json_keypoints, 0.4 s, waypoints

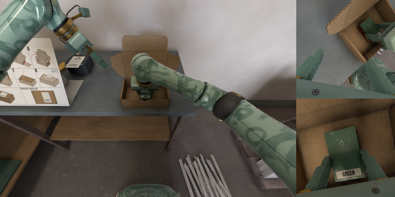R 555 13 48, 33 0 -94, 1 -100 0, 55. L 585 194 206, 14 -43 -89, -79 -60 16, 79. Base. Head 0 52. Camera 186 0 466, 62 0 -78, 0 -100 0
{"right": {"points": [515.8, 13.1, 161.8, 555.0, 50.5, 48.4, 555.4, -24.1, 48.5]}, "left": {"points": [568.2, 245.8, 313.0, 546.3, 164.8, 213.9, 624.5, 224.2, 198.0]}, "base": [0.0, 0.0, 0.000], "head": [0.000, 0.901]}

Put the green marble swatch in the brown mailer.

{"right": {"points": [515.2, 12.3, 156.2, 554.4, 59.6, 42.8, 555.0, -34.9, 42.9]}, "left": {"points": [593.5, 256.3, 311.4, 560.3, 172.7, 217.6, 652.4, 208.5, 205.9]}, "base": [0.1, 0.0, 0.000], "head": [-0.001, 0.901]}
